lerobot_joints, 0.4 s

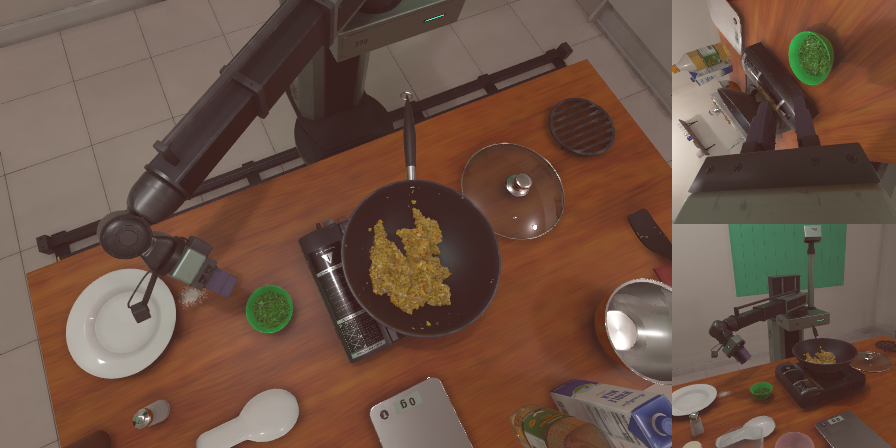R joints 56 188 176 47 -95 -5, 574 -551 180, 55 47 -68, -52 -45 -73, 25. Torso joints 585. Camera 728 -420 840, -25 15 -96, 41 91 4
{"j1.pos": 56.5, "j2.pos": 187.9, "j3.pos": 176.4, "j4.pos": 46.6, "j5.pos": -95.1, "j6.pos": -5.0, "grip.pos": 27, "t1.pos": 585.4}

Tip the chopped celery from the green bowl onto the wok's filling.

{"j1.pos": 56.7, "j2.pos": 188.1, "j3.pos": 176.5, "j4.pos": 47.7, "j5.pos": -95.3, "j6.pos": -5.1, "grip.pos": 27, "t1.pos": 537.4}
